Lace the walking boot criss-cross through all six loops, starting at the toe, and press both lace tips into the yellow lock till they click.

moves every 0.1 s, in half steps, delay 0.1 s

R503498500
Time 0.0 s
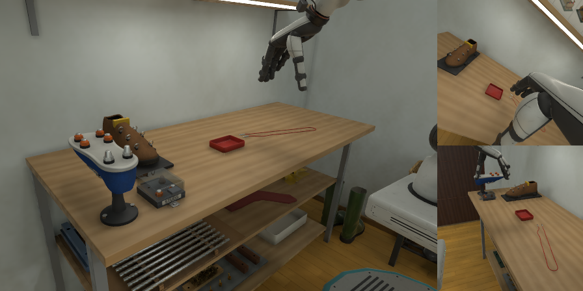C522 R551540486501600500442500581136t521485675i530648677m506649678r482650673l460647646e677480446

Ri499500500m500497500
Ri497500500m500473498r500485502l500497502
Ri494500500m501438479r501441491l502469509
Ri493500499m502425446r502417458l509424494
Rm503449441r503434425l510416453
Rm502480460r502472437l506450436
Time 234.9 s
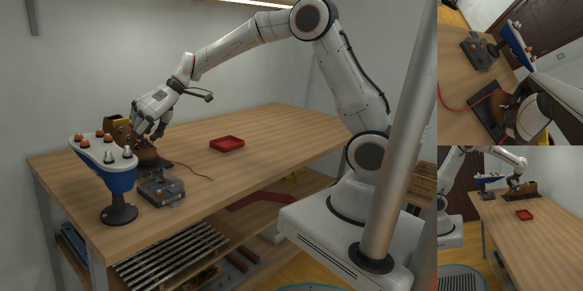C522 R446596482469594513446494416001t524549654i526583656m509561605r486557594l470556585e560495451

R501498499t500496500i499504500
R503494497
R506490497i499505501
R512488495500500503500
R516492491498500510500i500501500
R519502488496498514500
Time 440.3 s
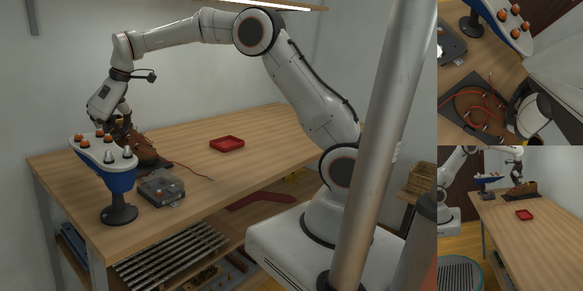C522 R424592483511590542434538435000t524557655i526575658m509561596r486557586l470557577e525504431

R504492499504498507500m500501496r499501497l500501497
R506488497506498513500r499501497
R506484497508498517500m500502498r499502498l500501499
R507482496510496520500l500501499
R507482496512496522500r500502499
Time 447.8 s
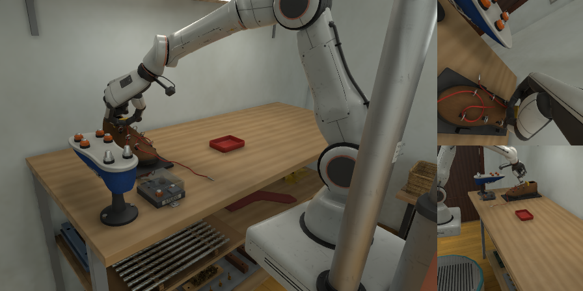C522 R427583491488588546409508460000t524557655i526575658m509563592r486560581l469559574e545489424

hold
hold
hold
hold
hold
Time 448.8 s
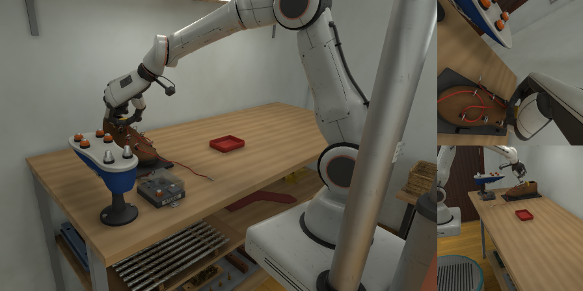C522 R427583491488588546409508460000t524557655i526575658m509563592r486560581l469559574e545489424

R507500496497506500500
R512502495497510500500
R515504492496510498500
R515504489494512497500
R512506489495516494500
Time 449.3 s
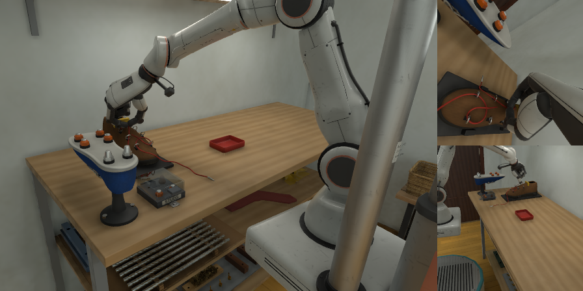C522 R429585489493590544406508468000t524557655i526575658m509563592r486560581l469559574e546488422

R508506488496518493500
R504508486498518491500
R502508487498516491500
R502506487498514491500
R503502492497512494500
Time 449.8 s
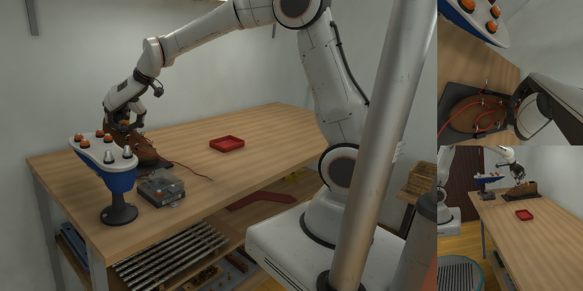C522 R431588486506591541403515483000t524557655i526575658m509563592r486560581l469559574e544489421

R503500494500508497500
hold
R501498499
R503498500500500500500
hold
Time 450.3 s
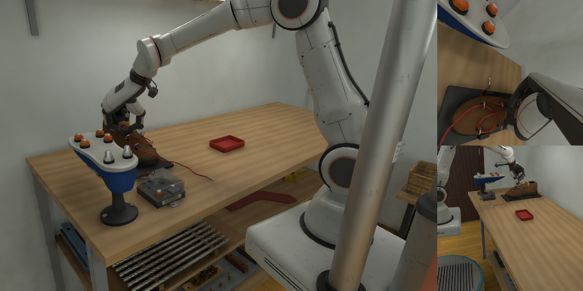C522 R431588485509591540402516486000t524557655i526575658m509563592r486560581l469559574e543489421

hold
hold
hold
hold
hold
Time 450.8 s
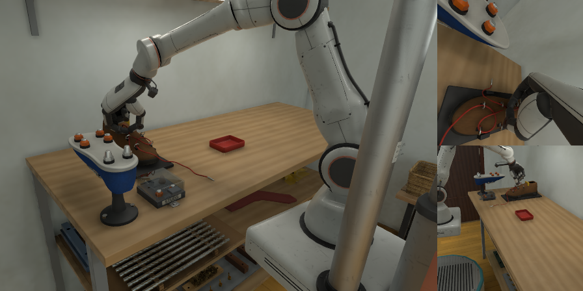C522 R431588485509591540402516486000t524557655i526575658m509563592r486560581l469559574e543489421

hold
hold
hold
hold
hold
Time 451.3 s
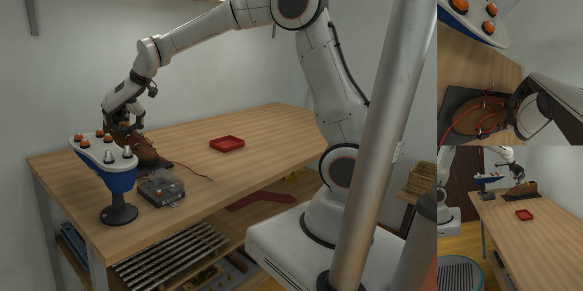C522 R431588485509591540402516486000t524557655i526575658m509563592r486560581l469559574e543489421

hold
hold
hold
hold
hold
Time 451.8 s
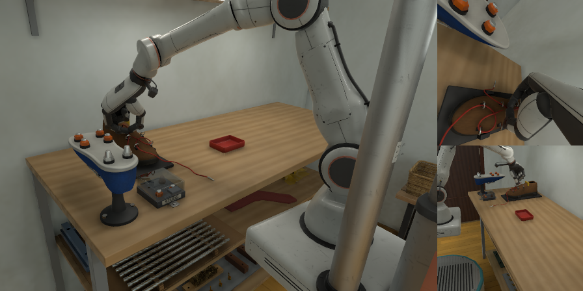C522 R431588485509591540402516486000t524557655i526575658m509563592r486560581l469559574e543489421

R503496500499496501500
R504494502499490501500
R507494507496484501500
R508494509493480501500
R511496512490476501500
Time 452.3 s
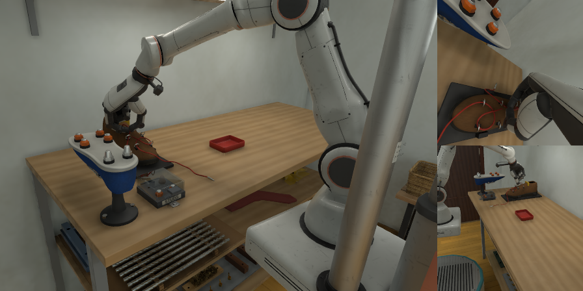C522 R431587487504592539404515475000t524557655i526575658m509563592r486560581l469559574e543490423

R511498512487476504500
R509500513486480502500
R509500513486482502500
R507500510487488501500
R507500507492494500500
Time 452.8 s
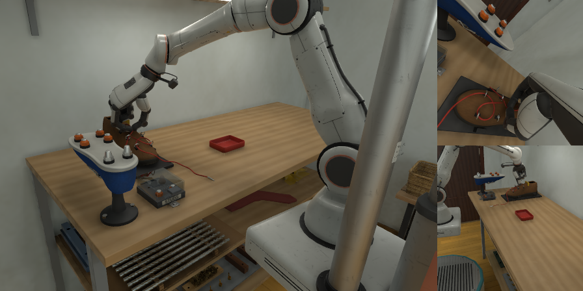C522 R433588489497596528410510457000t524557655i526575658m509563592r486560581l469559574e542492429

hold
hold
R503496500499500501500
hold
hold
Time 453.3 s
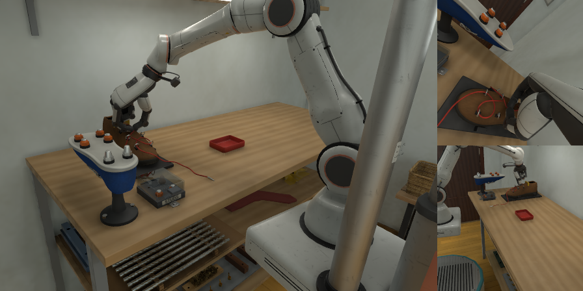C522 R433588489496597526411508455000t524557655i526575658m509563592r486560581l469559574e541493430

hold
hold
hold
hold
hold
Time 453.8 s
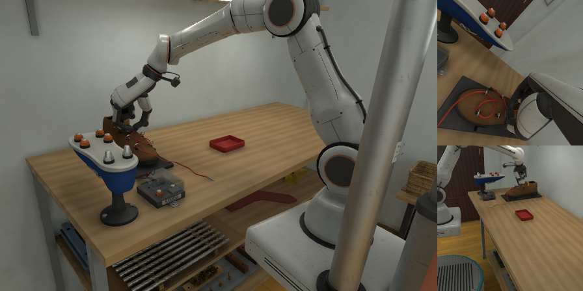C522 R433588489496597526411508456000t524557655i526575658m509563592r486560581l469559574e541493430

hold
hold
hold
hold
hold
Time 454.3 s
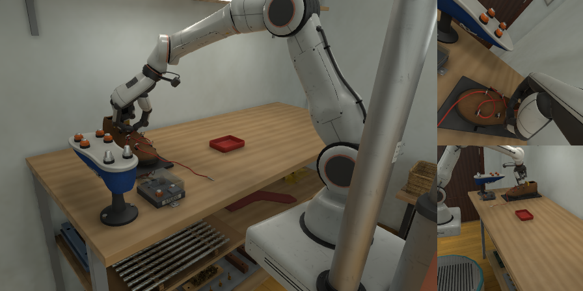C522 R433588489496597526411508456000t524557655i526575658m509563592r486560581l469559574e541493430

hold
hold
hold
hold
Rt500501498i500498498m500500503r500499502l501499502
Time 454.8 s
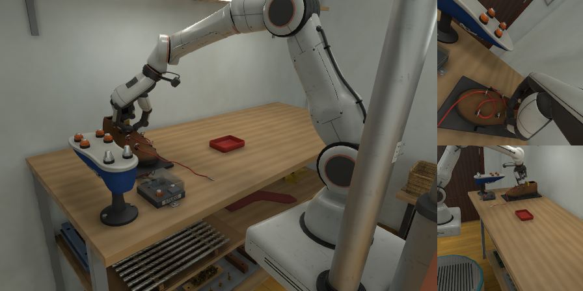C522 R433588489496597526411509456000t524557655i526575658m509563592r486560581l469559574e541493430

Rt500496499i499505499m500499507r500496505l502496505
Rt500492499i499509499m499499512r500497510l500498505
Rm499499509r500500506l500499504
Rm500499505r500500506l500500502
Rm500500502l500500502
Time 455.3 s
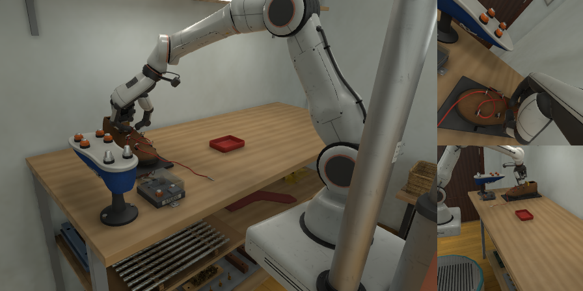C522 R433588489496597526411509456002t524550654i525584657m509562604r486557591l469556580e541493430

Rl500500502
Rl501500502
R503492497l501500503
R502488496
R502480493
